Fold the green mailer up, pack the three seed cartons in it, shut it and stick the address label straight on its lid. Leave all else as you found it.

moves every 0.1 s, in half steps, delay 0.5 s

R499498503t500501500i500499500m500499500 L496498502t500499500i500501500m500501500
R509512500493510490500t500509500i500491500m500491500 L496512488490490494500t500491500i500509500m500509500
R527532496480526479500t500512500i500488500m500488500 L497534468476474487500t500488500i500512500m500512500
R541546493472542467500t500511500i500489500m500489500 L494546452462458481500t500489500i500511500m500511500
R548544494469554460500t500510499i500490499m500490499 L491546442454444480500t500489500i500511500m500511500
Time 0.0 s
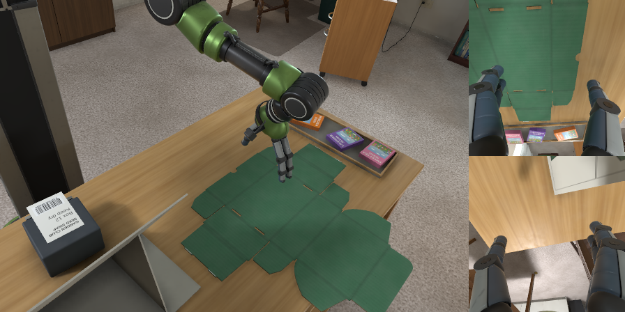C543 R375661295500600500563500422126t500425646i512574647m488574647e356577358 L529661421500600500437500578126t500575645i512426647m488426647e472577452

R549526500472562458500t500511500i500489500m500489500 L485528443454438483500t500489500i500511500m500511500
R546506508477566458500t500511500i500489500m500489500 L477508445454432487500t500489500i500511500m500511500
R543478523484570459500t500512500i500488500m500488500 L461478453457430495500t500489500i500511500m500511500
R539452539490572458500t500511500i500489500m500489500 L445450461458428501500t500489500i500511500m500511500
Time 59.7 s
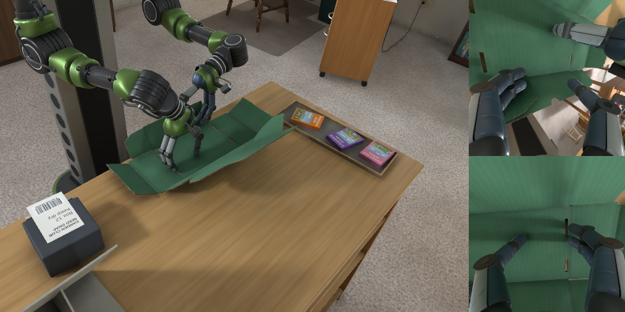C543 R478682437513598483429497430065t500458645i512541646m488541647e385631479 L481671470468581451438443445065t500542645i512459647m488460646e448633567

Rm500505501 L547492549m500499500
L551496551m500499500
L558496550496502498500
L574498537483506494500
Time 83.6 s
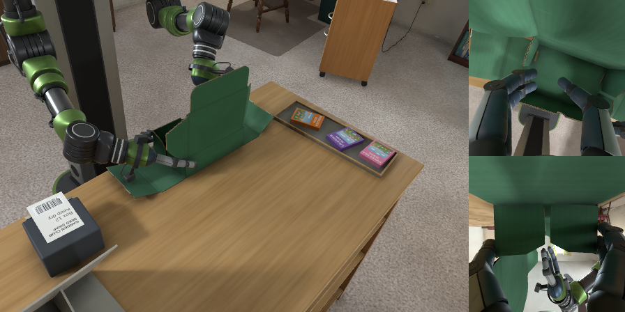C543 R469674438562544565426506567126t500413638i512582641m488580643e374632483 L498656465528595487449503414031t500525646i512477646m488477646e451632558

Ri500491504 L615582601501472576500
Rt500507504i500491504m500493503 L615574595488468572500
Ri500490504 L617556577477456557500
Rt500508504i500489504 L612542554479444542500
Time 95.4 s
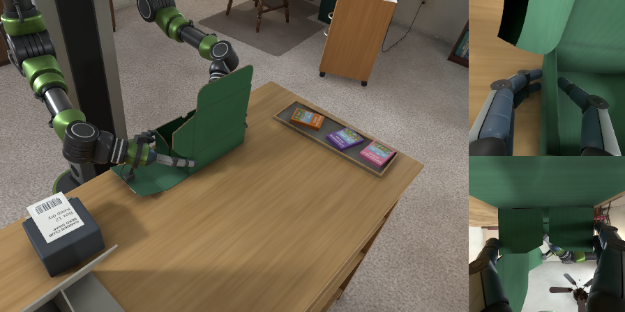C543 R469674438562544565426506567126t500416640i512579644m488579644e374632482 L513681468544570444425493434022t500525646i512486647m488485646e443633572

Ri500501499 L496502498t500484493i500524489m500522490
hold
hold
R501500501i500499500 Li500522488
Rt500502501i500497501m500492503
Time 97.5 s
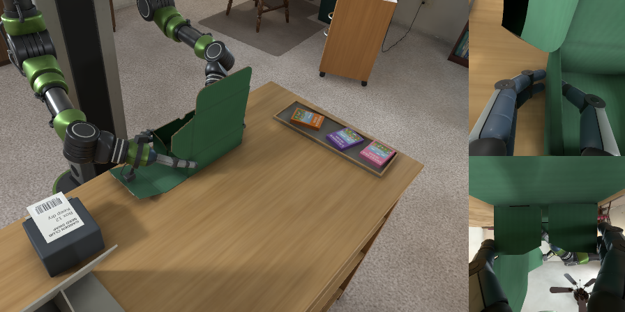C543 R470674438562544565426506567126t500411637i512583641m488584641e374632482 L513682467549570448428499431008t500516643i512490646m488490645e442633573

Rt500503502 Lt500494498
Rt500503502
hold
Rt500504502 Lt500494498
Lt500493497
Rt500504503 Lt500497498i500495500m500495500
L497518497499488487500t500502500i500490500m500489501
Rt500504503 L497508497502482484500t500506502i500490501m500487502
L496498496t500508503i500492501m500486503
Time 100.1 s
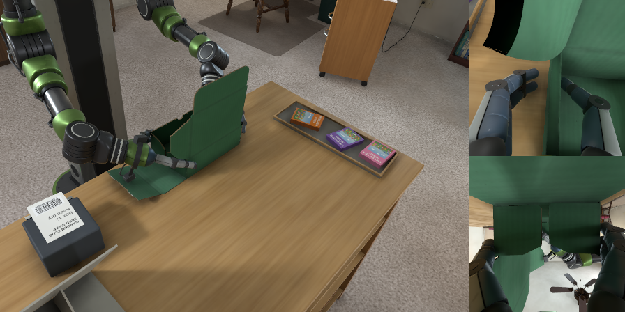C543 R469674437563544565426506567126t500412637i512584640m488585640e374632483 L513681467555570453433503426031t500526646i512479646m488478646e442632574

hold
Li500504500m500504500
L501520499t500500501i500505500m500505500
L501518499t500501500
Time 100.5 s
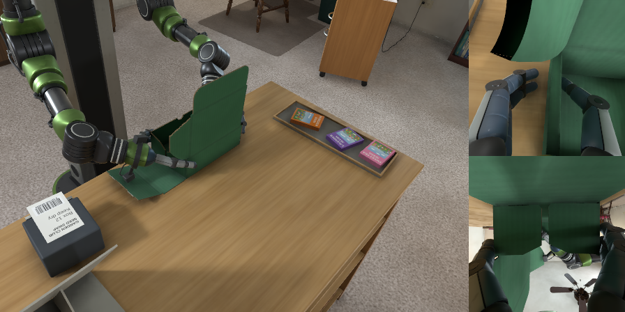C543 R469674437563544565426506567126t500412637i512584640m488585640e374632483 L512681467554571454433503426030t500526646i512479646m488478646e442632574

L501516499i500505500m500505500
L501514499i500505500m500505500
L501512499i500505500m500505500
L501510499i500505500m500505500
L500508500i500505500m500505500
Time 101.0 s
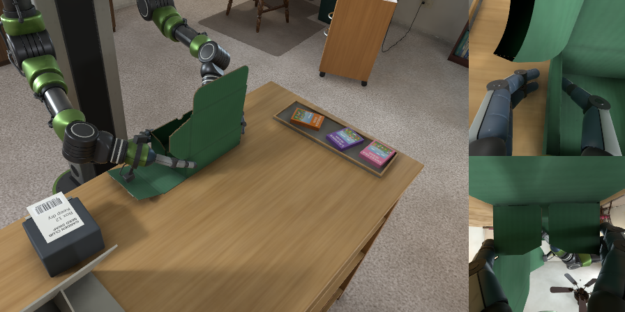C543 R469674437563544565426506567126t500412637i512584640m488585640e374632483 L512682467553571455433503426028t500526645i512481647m488481647e442633573

L500506500i500505500m500505500
L500506500i500505500m500505500
L500506500i500505500m500505500
L500506500t500497499i500502499m500502499
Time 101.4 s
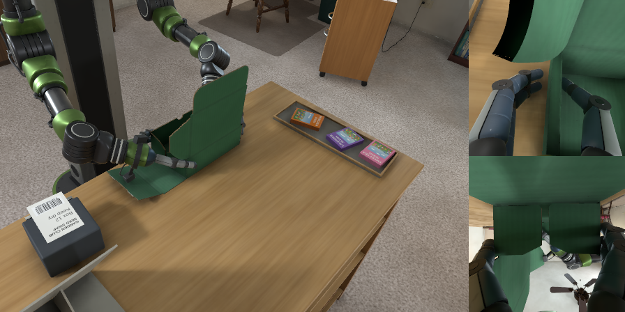C543 R469674437563544565426506567126t500412637i512584640m488585640e374632483 L513681467554571454433503426023t500527645i512487647m488486647e442633574

Lt500488496i500507496m500507496
L500506500t500477492i500514492m500514492
Rt500502501 Lt500472488i500520489m500519489
Lt500477490i500519489
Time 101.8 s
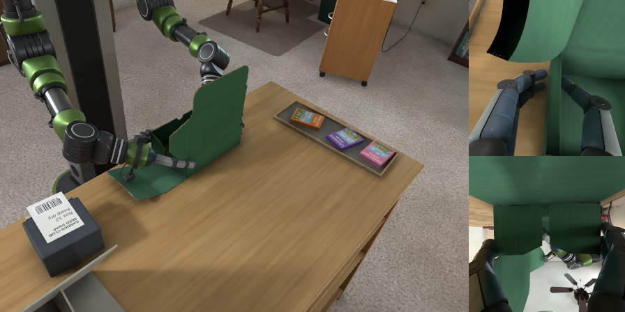C543 R469674437563544565426506567126t500412637i512584640m488585640e374632483 L513681467555570454433503426017t500527645i512493647m488492647e442633574

Rm500499501 Lt500479490i500522488m500520489
hold
Lm500520489
hold
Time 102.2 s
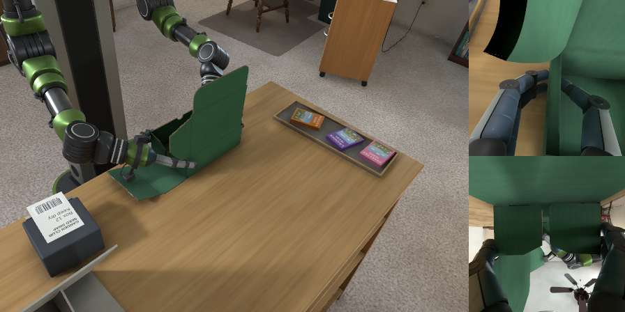C543 R469674437563544565426506567126t500413637i512584640m488585640e374632483 L513681467555569454433503426007t500521643i512496645m488496645e442633574

L497508500497498494500t500484493i500516491m500515492
L496512498502490490500t500494498i500506497m500505497
Rm500498501 L497516497505484487500t500501500i500499500m500499500
L496520496505484487500t500502500i500498500m500498500
L496526496i500498500m500498500
L497528497
L497530497
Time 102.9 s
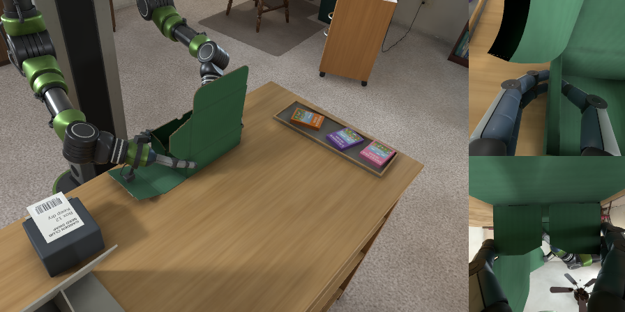C543 R469674437562544565426506567126t500412637i512584640m488585640e374632483 L513681467555569454433504425003t500518643i512497645m488497645e442633574

L499530499
L499530499
Rt500504502 Lt500499500
Rt500504503m500499500 Lt500498500
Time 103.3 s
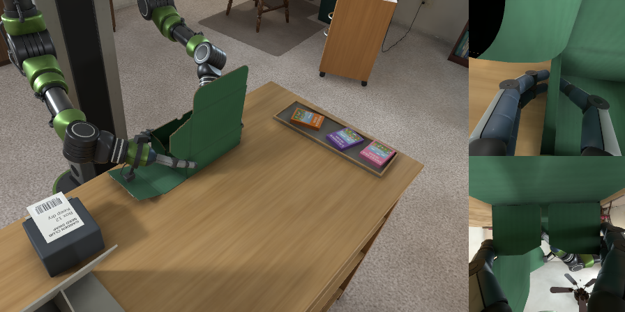C543 R469674437562544565426506567126t500411637i512584640m488585641e374632482 L513681467558570458437506423008t500521643i512495645m488495645e442632574

hold
Lt500498500
Rt500505503
Rm500501500
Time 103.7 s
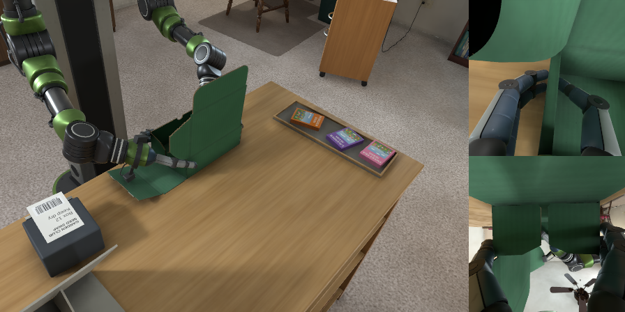C543 R469674437562544565426506567126t500411637i512584640m488584641e374632482 L512682467558571460437507422008t500520643i512495645m488495645e442633573

Lt500498499m500501499
hold
Lt500497499i500501499m500502499
Rt500505502 L499520499
L499512499
L499506499i500502500
L499502499t500497499m500503500
L499508499t500496499
Rt500503502 L499516499496496487500
L499522499i500502499m500503499
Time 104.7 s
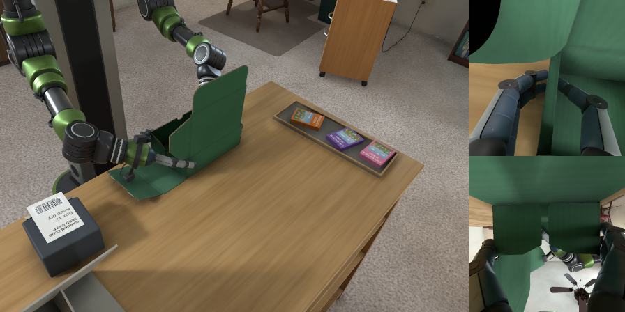C543 R469674437563544564426506567126t500412637i512584640m488585640e374632482 L512682467558571460438507422007t500519643i512495645m488495645e443633573

Rm500498501 L499528499
Rt500503502 L499530499m500503498
hold
hold
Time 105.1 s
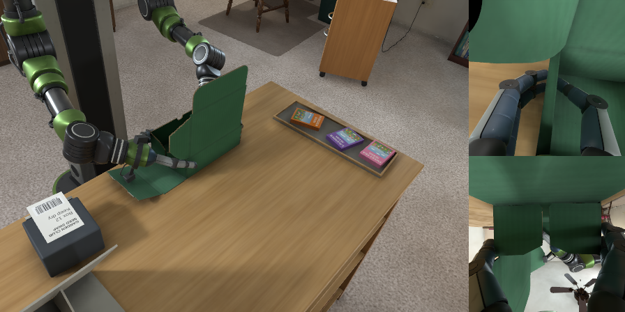C543 R470674437562544565426506567126t500413637i512584640m488586640e374632483 L512681467559570460438508422006t500518643i512495646m488495645e442633574

Li500503498m500504498
Li500504498
Rm500499500 Lm500505499
Rt500502501 Li500505498m500505499
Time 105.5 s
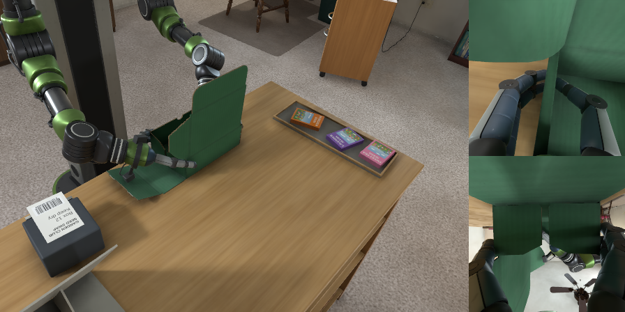C543 R469674437563544565426506567126t500412637i512584640m488585641e374632483 L512682467559570461438508422006t500517643i512494646m488494645e442632574

Rt500501501
Lm500505500
Rt500500501 Li500505498
Rt500495497i500505497m500507495 Lt500503503i500501500m500498502
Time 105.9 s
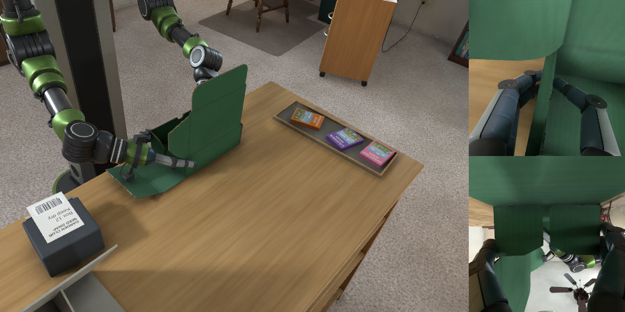C543 R469674438562544565426506567126t500414638i512584640m488585641e374632483 L512682467562569462440510420005t500517642i512494645m488494644e443633574

Rt500492494i500507495m500509493 L500518503494508503500t500500501i500503499m500500501
R501502499t500491493i500507495 L500510506491512505500t500494499i500506498m500503500
R495498491t500497497m500504497 L500502506491512505500t500491497i500508497m500504499
R486496483 L498496504t500491497i500508497m500505499
R475490474t500502501 L499492501
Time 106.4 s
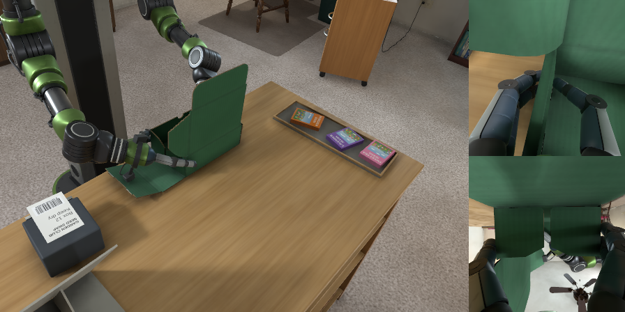C543 R469674438562544565426506567126t500413638i512584640m488584640e374632483 L512682467563567462441511420005t500517642i512494645m488494644e442633574

R466484467t500501501m500499501 L499488501i500508497
R454474458 L499488501i500507497m500507498
R450466451
R459472459 L499494501
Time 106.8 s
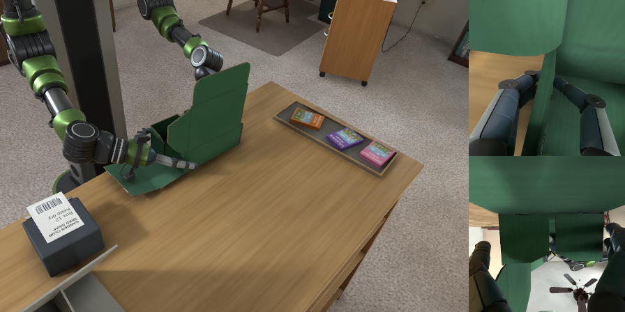C543 R469674437562544565426506567126t500405632i512591635m488592634e374632482 L512682467561568458438508422005t500517644i512495645m488495644e442633575

R474482475
hold
L500498503499500501500
hold
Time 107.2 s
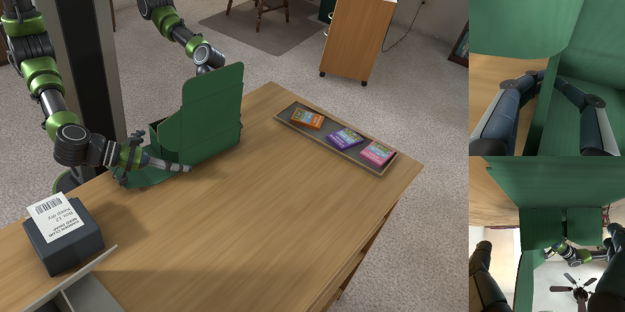C543 R465672433562544565426506567126t500407633i512591635m488592635e374632481 L512681467559568456436506423005t500517644i512496645m488494645e441633575

hold
L499500501
R494498500499498501500t500505504i500496503m500495504 Lt500491497i500506498m500508497
R470486498484486509500t500513509i500489508m500487509 L499500501500498500500
